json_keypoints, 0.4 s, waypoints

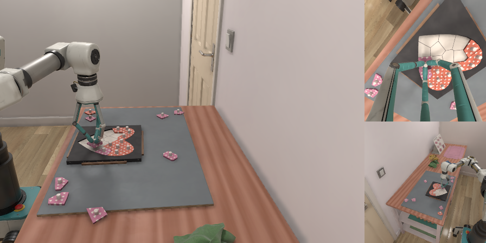R 493 -258 52, 1 1 -100, 97 25 1, 7, tips 0 -8 199, 9 5 199, -9 5 199. Base. Camera 660 -1166 535, 14 90 -42, 99 -13 4
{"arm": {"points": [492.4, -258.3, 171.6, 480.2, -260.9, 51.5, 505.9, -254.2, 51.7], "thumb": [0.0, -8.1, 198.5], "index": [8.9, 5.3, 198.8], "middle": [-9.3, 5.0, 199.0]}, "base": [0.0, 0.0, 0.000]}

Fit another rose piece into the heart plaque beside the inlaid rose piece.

{"arm": {"points": [492.7, -258.2, 167.2, 483.6, -259.7, 47.2, 502.9, -254.6, 47.3], "thumb": [0.0, 0.7, 195.5], "index": [-3.8, -1.0, 193.8], "middle": [3.7, -2.8, 193.8]}, "base": [0.1, 0.1, 0.000]}
